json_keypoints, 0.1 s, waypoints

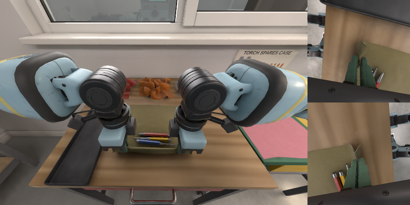R 396 -85 824, -9 1 -100, -100 1 9, 2. L 402 92 824, -8 0 -100, 100 0 -8, 7. Base. Head 0 42. Camera 246 0 1149, 74 0 -67, 0 -100 0
{"right": {"points": [405.9, -85.9, 943.4, 406.7, -85.1, 822.9, 384.5, -84.8, 824.8]}, "left": {"points": [411.8, 92.1, 943.7, 415.5, 92.4, 823.0, 388.5, 92.5, 825.2]}, "base": [0.0, 0.0, 0.000], "head": [-0.002, 0.733]}

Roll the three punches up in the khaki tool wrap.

{"right": {"points": [437.7, -86.0, 953.8, 426.4, -85.2, 833.9, 406.7, -84.9, 837.5]}, "left": {"points": [443.3, 92.2, 953.9, 434.8, 92.5, 833.5, 409.4, 92.6, 838.1]}, "base": [0.1, 0.1, 0.000], "head": [0.001, 0.737]}
